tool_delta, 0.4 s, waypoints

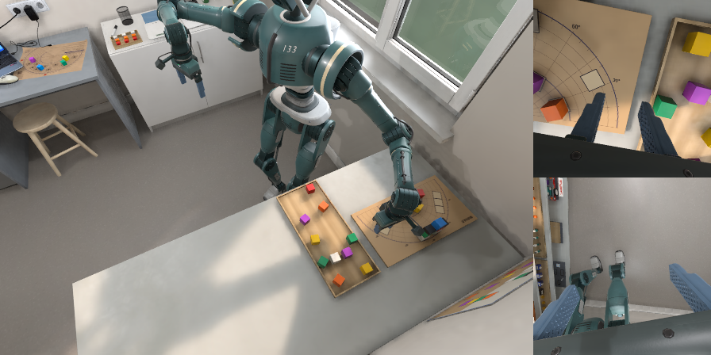R -307 695 880, 0 100 0, -72 0 70, 110. L 386 938 396, 1 100 0, -93 1 -38, 42. Base. Camera 1050, -3 83 55, 100 3 0

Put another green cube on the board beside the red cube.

R500500500 L472589551499500503500 B500500500
